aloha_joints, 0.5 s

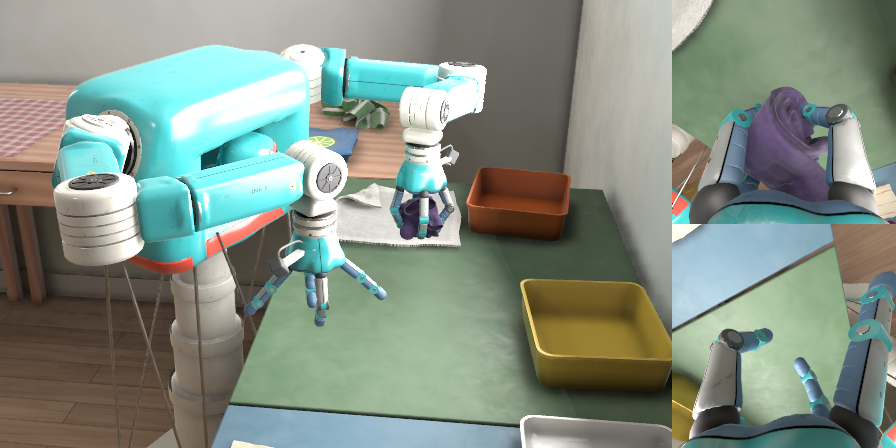R joints 82 63 -68 115 96 -90 -66, 417 -218 924, 0 1 -100, -71 70 1, 38, tips 0 -26 123, 96 0 109, 0 26 123, -96 0 108. L joints 80 44 -62 112 -90 97 118, 406 120 919, 1 -1 -100, 81 58 0, 35, tips 0 28 123, 20 0 123, 0 -20 123, -20 0 123. Torso joints 375. Base. Camera 1021 -1099 1545, -49 76 -42, 84 54 0
[1.404, 0.773, -1.078, 1.949, -1.578, 1.697, 2.066, 0.28, 0.000, 0.028, 0.123, 0.020, 0.000, 0.123, 0.000, -0.020, 0.123, -0.020, 0.000, 0.123, 1.435, 1.102, -1.188, 2.015, 1.669, -1.563, -1.146, 0.30, 0.000, -0.026, 0.123, 0.096, 0.000, 0.109, 0.000, 0.026, 0.123, -0.096, 0.000, 0.108, 0.375, 0.000, 0.000, 0.000]

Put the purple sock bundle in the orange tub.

[1.240, 1.171, -0.985, 2.029, -1.530, 1.656, 1.858, 0.25, 0.000, 0.027, 0.123, 0.019, 0.000, 0.123, 0.000, -0.019, 0.123, -0.019, 0.000, 0.123, 1.435, 1.101, -1.188, 2.015, 1.668, -1.564, -1.146, 0.30, 0.000, -0.026, 0.124, 0.096, 0.000, 0.109, 0.000, 0.026, 0.123, -0.096, 0.000, 0.109, 0.375, 0.000, 0.000, 0.000]
